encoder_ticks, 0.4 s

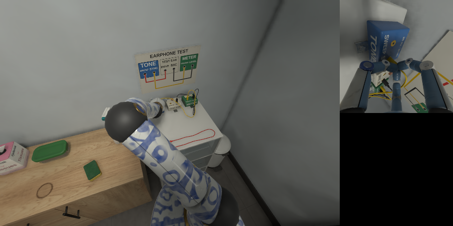R joints -55 49 -47 111 2 -14 43, 665 107 66, 79 -14 -60, 58 -12 80, 0, tips 0 -5 130, 9 5 134, -8 6 134. Torso joints 550. Base. Head -9 48. Camera 15 139 693, 66 -10 -74, -16 -99 0
1420,2604,1517,3316,2075,1894,2533,0,0,-5,130,9,5,134,-8,6,134,550,0,0,2048,1946,2595

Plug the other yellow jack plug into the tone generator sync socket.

1421,2590,1516,3316,2069,1908,2527,0,0,-1,125,-10,-6,120,8,-4,120,549,0,0,2048,1944,2595
